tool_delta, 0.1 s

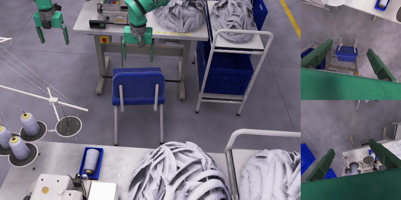R -424 760 1044, 0 100 0, 100 0 -6, 104. L -31 737 908, 0 100 0, -100 0 6, 104. Camera 1197, 2 74 67, 100 -3 0

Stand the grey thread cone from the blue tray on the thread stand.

hold
